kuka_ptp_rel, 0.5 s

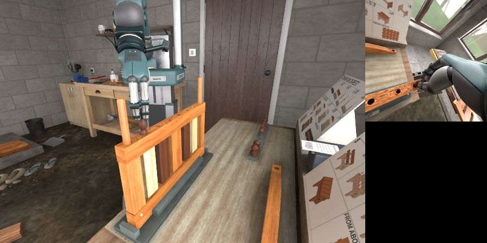R joints -22 42 83 17 0, 687 265 1082, 0 0 -100, 93 37 0, 11, tips 16 33 124, 21 59 126, 4 59 125. Torso joints 756. Base. Camera 1042 437 1199, -92 -21 -34, -21 98 -2

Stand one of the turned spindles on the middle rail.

PTP_REL {A1 -0.07, A2 0.08, A3 -0.15, A4 0.05, A5 0.06}
GRIP(34.8)
SET_thumb({thumb_x -0.3, thumb_y -13.1, thumb_z 0.4})
SET_index({index_x 0.2, index_y 13.8, index_z 0.2})
SET_middle({middle_x -0.1, middle_y 13.4, middle_z 0.3})
